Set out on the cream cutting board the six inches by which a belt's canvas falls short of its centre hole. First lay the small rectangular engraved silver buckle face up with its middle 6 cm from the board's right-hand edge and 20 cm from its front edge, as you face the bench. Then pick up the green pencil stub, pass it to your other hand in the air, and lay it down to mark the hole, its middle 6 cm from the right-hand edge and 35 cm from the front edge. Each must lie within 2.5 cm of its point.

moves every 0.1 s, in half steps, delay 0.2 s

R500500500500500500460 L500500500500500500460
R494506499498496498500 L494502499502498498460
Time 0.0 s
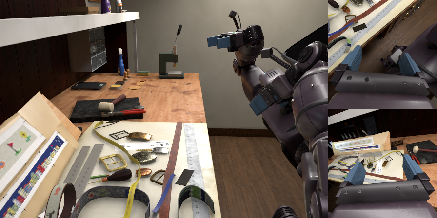C519 R548534557403513478479504598094e604574640 L566564441462574556582498558094e569581347

R486514500495492497500 L482506499501498496460
R470530501493486493500 L463512497503494491500
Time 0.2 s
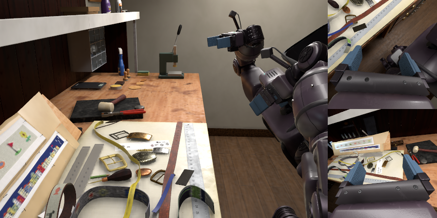C519 R548534557403513478478505597094e604574640 L566564441462574556581497558094e569582347

R456544501491478491500 L448518494506492489460
R445554500486472488500 L434522492508490487460
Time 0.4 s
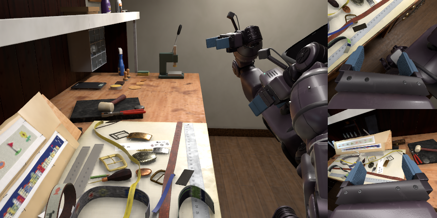C519 R545537557405514473474507596076e602578641 L563565441464575556580495559070e568584347

R438560501484468486500 L420526492510488484467
R436562502484466486500 L412528491509484482500
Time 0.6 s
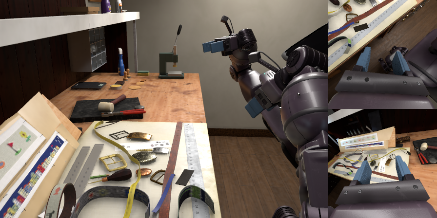C519 R540542557408517464465513593054e598586642 L556568440465574557578489562054e564589348

R435564500484466486500 L410528491509482482500
R432570494485466482500 L408526494507482483500
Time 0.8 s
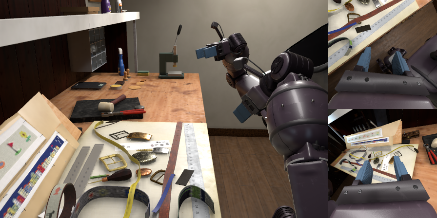C519 R533548557414519452455520587054e595595643 L548570439467575558574482565042e562594349

R429576486487468478500 L408526496506480483500
R429580474492474475500 L408524496504478483500e502492500
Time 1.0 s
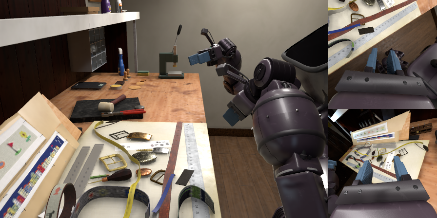C519 R526555557422521441447527580054e593602642 L538573438469575558568476569023e562597349

R430582462498482472500 L406522496502476486500e498480502
R439574455504492471500 L411518497500476488500e497468505
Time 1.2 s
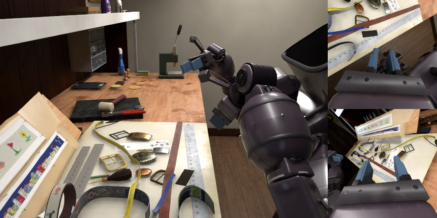C519 R519563555430525433442535574054e591605642 L529576438469577556561471573023e562597348

R455564454508502474500e460454488 L421516500498478490500e491470509
R467552454513506478500e434492478 L432510502497480492500
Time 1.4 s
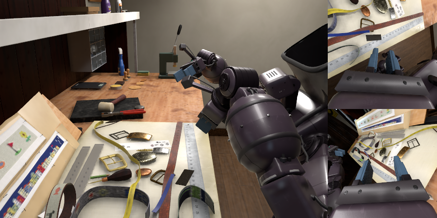C519 R512571550436533431443540572054e588600641 L520579438469578554554468578023e562594349

R472550448517510477500e403520462 L428512505497478492500
R471548442520516475500e389514450 L416512505495472491500
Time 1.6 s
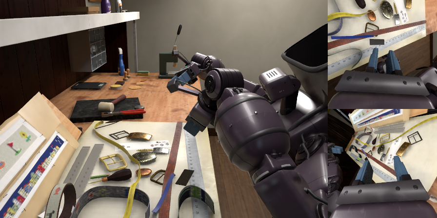C519 R509577546437540433448541574054e582598639 L513580438467580551547467582023e560591350

R478544437524520474500 L414512505491470491500
R484538438525520476500 L420506508489470494500
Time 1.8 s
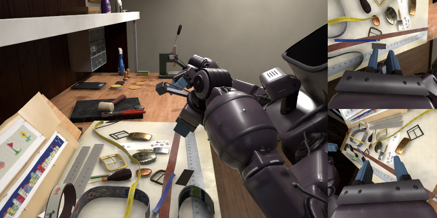C519 R505582540438550439455541579054e571600634 L505582438466582546539467586023e555591353

R487536439525520478500 L427504511487470496500
R485536440527520478500 L431502511485470496500
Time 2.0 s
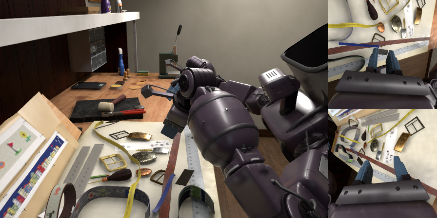C519 R504585535439558446462538584054e566600631 L498583439465584541531469590023e551591355

R485538440527520476500 L433502510483470494500
R487538439525520476500 L435500510483470494500e449482552
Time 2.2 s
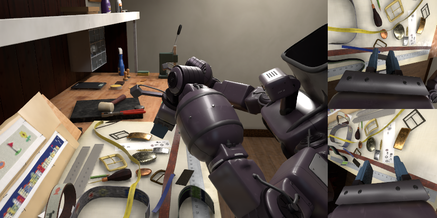C519 R502589529440567456471534590054e556599624 L491583440462587533521473594023e545592360

R489538441525520476500 L437500512483470496500e461470546
R487540439525520476500 L439498511485470496500e466460546
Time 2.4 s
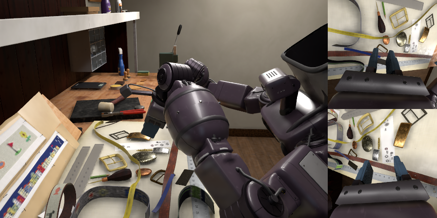C519 R500594521445577469483526595054e542596612 L483584441462590522508480598023e536590368

R486544437525520476500 L441498509485472496500e470460543
R484552438524520474500e450474411 L441500511485474496500e472462545
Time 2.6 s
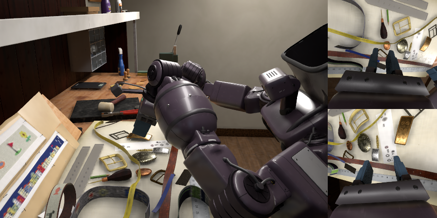C519 R499597517448582477489520597054e539595607 L478584442461591515501484599023e534588371

R483556440521518477500e462458423 L447500510487476496500e476464542
R486558446519516481500e474452433 L455496509490478498500e481462537
